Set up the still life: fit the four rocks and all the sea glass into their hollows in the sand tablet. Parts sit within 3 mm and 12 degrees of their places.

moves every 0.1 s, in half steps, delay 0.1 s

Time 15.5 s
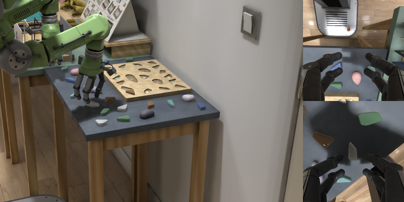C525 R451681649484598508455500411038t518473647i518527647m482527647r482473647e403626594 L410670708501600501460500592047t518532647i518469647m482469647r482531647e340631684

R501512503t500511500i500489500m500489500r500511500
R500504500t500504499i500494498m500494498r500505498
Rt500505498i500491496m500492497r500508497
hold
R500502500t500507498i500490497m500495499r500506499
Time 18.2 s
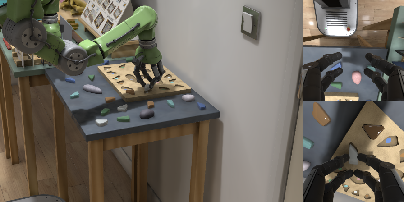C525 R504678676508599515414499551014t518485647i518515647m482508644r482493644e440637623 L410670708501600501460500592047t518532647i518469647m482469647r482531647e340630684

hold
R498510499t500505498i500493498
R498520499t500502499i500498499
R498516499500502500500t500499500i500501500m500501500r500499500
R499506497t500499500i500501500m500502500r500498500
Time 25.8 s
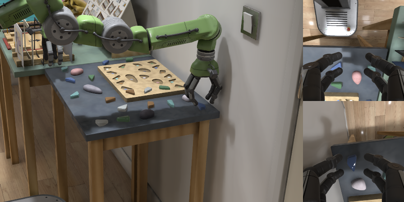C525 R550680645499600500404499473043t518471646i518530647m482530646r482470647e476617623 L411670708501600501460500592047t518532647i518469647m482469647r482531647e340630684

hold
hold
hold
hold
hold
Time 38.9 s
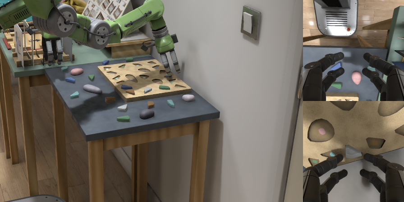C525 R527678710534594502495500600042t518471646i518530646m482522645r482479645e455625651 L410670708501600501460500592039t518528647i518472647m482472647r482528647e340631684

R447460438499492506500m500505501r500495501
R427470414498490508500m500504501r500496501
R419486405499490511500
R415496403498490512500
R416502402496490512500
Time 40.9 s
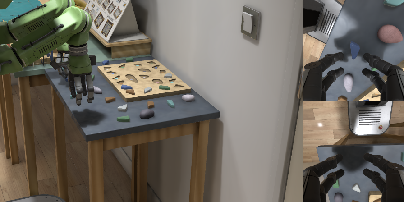C525 R448670623503600502461499592041t518471646i518529646m482528646r482472646e382630587 L432680697513599490561500580039t518528647i518472647m482472647r482528646e352642693

R500502500497498501500
hold
R500500500
L500502500t500496500i500503500m500503500r500497500
L499516502501502498500t500491500i500509500m500509500r500492500
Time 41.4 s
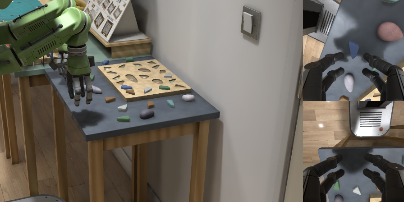C525 R447671622502600501460500592041t518471646i518529646m482528646r482472646e382630587 L432680697513598489562500578039t518528647i518472647m482472647r482528646e352642693

L499528502t500487500i500512500m500512500r500488500
L499522502500502500500t500488500i500513500m500513500r500488500
L500512500t500494500i500506500m500506500r500495500
L498506499t500499500m500505500r500495500
Lt500496498i500506498m500504498r500497499
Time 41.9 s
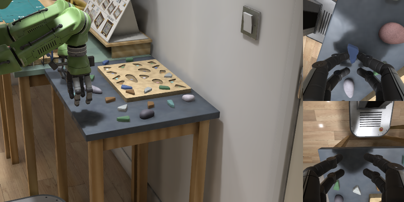C525 R447671622502600501460500592041t518471646i518529646m482528646r482472646e382630587 L432684697514598489563500578014t518514647i518484647m482486647r482515647e351643692

Lt500492497i500510496m500508496r500492497
hold
Lr500496498
hold
Lm500501500
hold
L500496500
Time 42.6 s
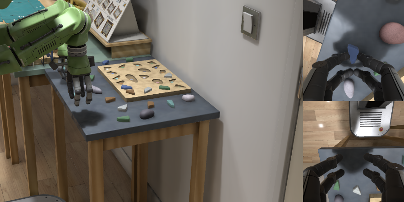C525 R447671622502600501460500592041t518471646i518529646m482528646r482472646e382630587 L432684697514598489563500577013t518514647i518485647m482493643r482508644e350643692

L504488502500498500500
L519478510500486500500
L543472521500472500500
L575476537500454500500
L603482549500438500500
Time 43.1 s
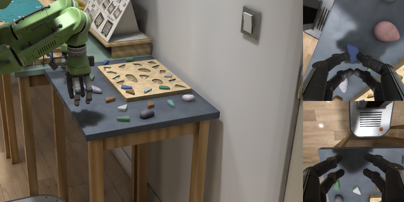C525 R447671622502600501460500592041t518471646i518529646m482528646r482472646e382630587 L437680699515598491555500584012t518513647i518485647m482493644r482508644e356643693

L614490558500430500500
L618496560500430500500
L618498560501430498500
L615496560501428498500
L613496559501428498500e610484526
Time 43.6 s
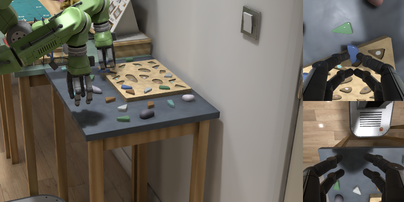C525 R448671622502600501460500592041t518471646i518529646m482528646r482472646e382630587 L467678715517599500495501600012t518513647i518485647m482493644r482508644e386643699

L612498557501430498500e610478526
Re500500500 L612498557503430499500e610470526
L608498557504430497500
L599498552502434496500
L585496545502440496500
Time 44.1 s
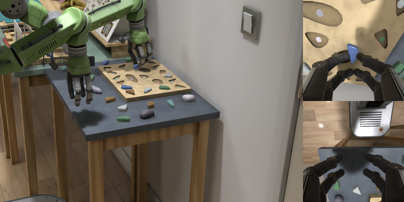C525 R448671622502600501460500592041t518471646i518529646m482528646r482472646e382630587 L498678731512599511434500575012t518513647i518485647m482493644r482508644e418635706

L558496531501456498500
L534498518501474498500
L516500508502488496500
L504498502502496496500
hold
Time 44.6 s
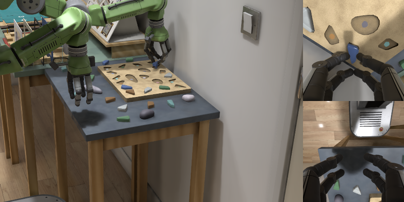C525 R448671622502600501460500592041t518471646i518529646m482528646r482472646e382630586 L513678738508599515412500547012t518513647i518485647m482493644r482508644e433625710

hold
hold
hold
L497510501500502500500t500497499i500505499
L496520503501504503500t500501500i500501500m500501500
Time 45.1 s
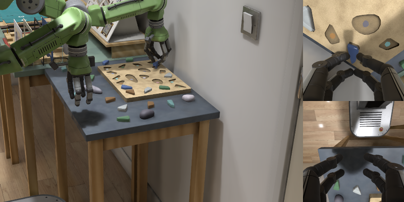C525 R448671622502600501460500592041t518471646i518529646m482528646r482472646e382630587 L513678738508598515412500547012t518513647i518485647m482493644r482508644e433625710

L496516503i500499500m500499500r500501500
L499506502t500502500i500498500m500498500r500502500
Lt500502500i500497500m500497500r500503500
Lt500503500i500496500m500496500r500504500
L497496501t500510499i500489500m500489501r500511501
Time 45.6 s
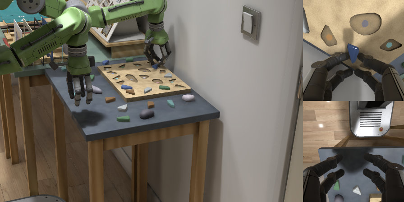C525 R448671622502600501460500592041t518471646i518529646m482528646r482472646e382630587 L512681739508598516412499548015t518515647i518484646m482491644r482510644e433626710

L496488500t500516500i500483500m500484502r500515502
L478480502497500501500t500511500i500488500m500486502r500513502
L454478505492498503500t500504500i500497500m500491501
L425486510488498505500t500499500i500502500m500495501r500504501
L400490513485498508500
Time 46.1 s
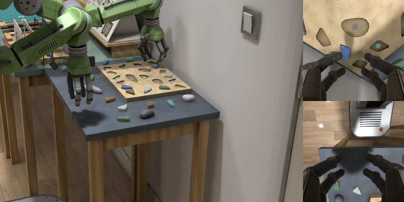C525 R448671622502600501460500592041t518471646i518529646m482528646r482472646e382630587 L506677740506599512412500548043t518529646i518470646m482475646r482526646e430627711

L385494517481498510500
L382496517481498510500
L382500517481498510500e430510504
L382502517481498510500e436504502
L392508516483498511500
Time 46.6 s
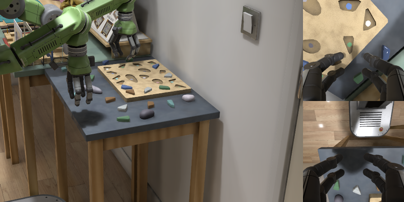C525 R448671623502600501460500592041t518471646i518529646m482528646r482472646e382630587 L475676744499600496411501546040t518528647i518472646m482473646r482527647e411631713

L406516512484498510500
L432518509486498509500
L459514505
L481508501496500503500
L493502501
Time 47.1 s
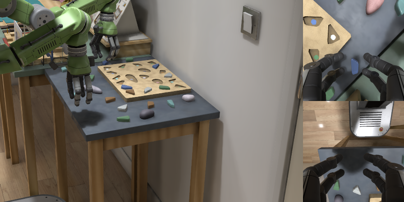C525 R448671623502600501460500592041t518471646i518529646m482528646r482472646e382629587 L456680747493599485411501545040t518528647i518472646m482473646r482527647e399631712

hold
hold
L498514499502498501500t500497500i500502500m500502500r500497500
L498528499502496501500t500492500i500508500m500508500r500492500e497510496
L498524499t500488500i500512500m500512500r500488500e498504499
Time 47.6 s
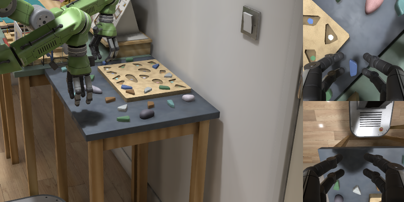C525 R448671622502600501460500592041t518471646i518529646m482528646r482472646e382629587 L455682747492598484410500544037t518526646i518473646m482474646r482526647e399632712

L498512499t500488500i500512500m500512500r500488500
L498506499t500499499i500502499m500502499r500498499
L498500499500500500500t500496499i500507498m500507498r500493498
Lt500496498i500507497m500508497r500492497
hold
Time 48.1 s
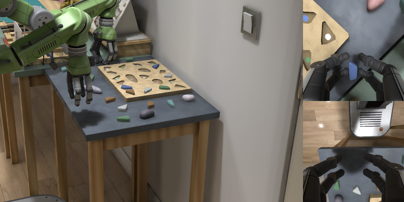C525 R448671623502600501460500592041t518471646i518529646m482528646r482472646e382629587 L455685747492598484410500543013t518514646i518486645m482484646r482515646e398633712

Li500503499
hold
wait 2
L501492498
L501484498500502500500
L499476488500518500500
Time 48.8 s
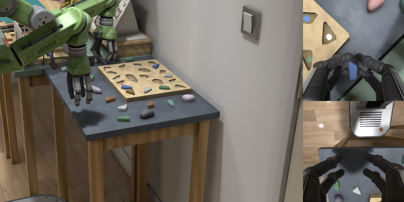C525 R448671623502600500460500592041t518471646i518529646m482528646r482472646e382629586 L455684747492598484410500543005t518511644i518490644m482484646r482515646e398632712

L502472474500538500500
L506476458500564500500
L510482447500584500500
L511490440500592500500
L514496439500594500500
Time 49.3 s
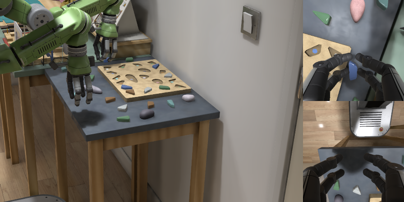C525 R448671623502600500460500592041t518471646i518529646m482528646r482472646e382629586 L457678737486599491446500584005t518511644i518490644m482484646r482515646e399630708

L516500439499594502500
L517500441497592501500
L519498447498588499500
L517500455500580500500
L513500466500558500500
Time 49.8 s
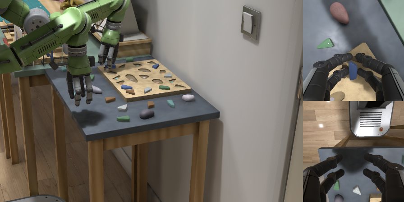C525 R448671622502600500460500592041t518471646i518529646m482528646r482472646e382629586 L462678722483598505529500596005t518511644i518490644m482484646r482515646e399633702

L508500480498536499500
L503504490498516499500
L499510497
L499506502500500500500
hold
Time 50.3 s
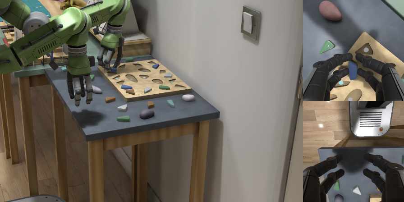C525 R448671622502600501460500592041t518471646i518529646m482528646r482472646e382629586 L463679718485598509551500586005t518511644i518490644m482484646r482515646e399636700

hold
L498500499
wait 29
L498506499
L499510502t500503501i500496501m500503499r500497499
L499508502t500511502i500488502m500495500r500506500
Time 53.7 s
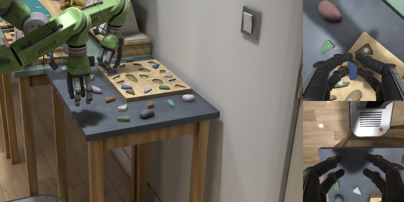C525 R448671622502600501460500592041t518471646i518529646m482528646r482472646e382629586 L463680718485598509551500586005t518511644i518490644m482484646r482515646e399636700

Lt500516502i500483503m500488501r500512501
L498494499t500513501i500485502m500487501r500513501
Re500502500 L496486495500504500500i500491501m500488501r500512501e494484499
L489482478496518495500m500495500r500506500
L479482453492534489500m500499500r500501500
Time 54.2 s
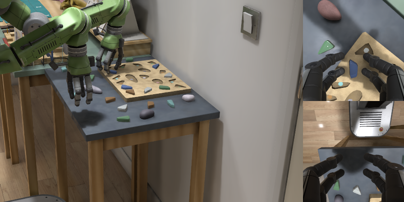C525 R448671622502600501460500592041t518471646i518529646m482528646r482472646e382630587 L463679718485598509552500585039t518527646i518473647m482472647r482527647e398635700

L462486421487556486500
L450488397480576483500m500501500
L445492385474584484500
L443496384473586488500
L444500387470586493500
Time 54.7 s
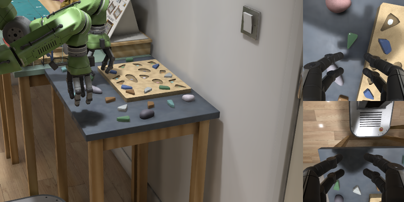C525 R447671622502600501460500592041t518471646i518529646m482528646r482472646e382630587 L453676695501600498590500544040t518528646i518472647m482471647r482529647e380640697

L447502391467586498500
L452508398469582504500
L460514413472572506500
L472516438478554507500
L484512462486534506500
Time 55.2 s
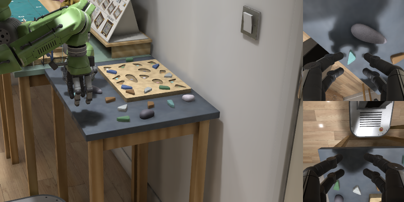C525 R447671622502600501460500592041t518471646i518529646m482528646r482472646e382630587 L439677666491596473595500468040t518528646i518472647m482471647r482529647e373641698

L493506483494516503500
L497502496
hold
hold
L500516500500494500500t500497500i500503500m500503500r500497500
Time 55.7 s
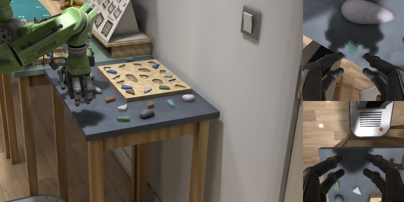C525 R448671622502600501460500592041t518471646i518529646m482528646r482472646e382630587 L436679661484594470589500454040t518528646i518472647m482471647r482529647e375641697

L499530502500490500500t500492500i500508500m500509500r500491500e487510502
L501526503500492500500t500488500i500512500m500512500r500487500
L499514502t500488500i500512500m500513500r500487500
L499506502500498500500t500498500i500504499m500505499r500496499
Lt500495498i500508497m500509497r500492497
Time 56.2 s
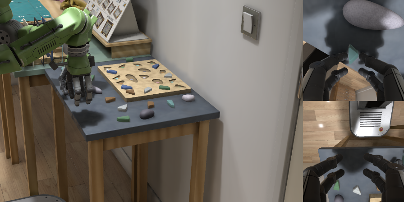C525 R448671622502600501460500592041t518471646i518529646m482528646r482472646e382629587 L436684661485594469591501458018t518516647i518482647m482482647r482517647e373643698

Li500508497r500493497
Lt500493498i500508498m500506498r500493498
hold
hold
Li500508497
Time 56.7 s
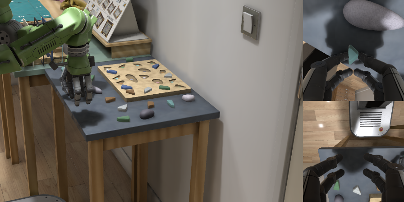C525 R448671622502600501460500592041t518471646i518529646m482528646r482472646e382629587 L436684661485594469591500459016t518515646i518483646m482492644r482508644e373643698

L498498499
L500490500
L504482502498496499500
L515472506500482500500
L533466510500466500500
L558468519500442500500
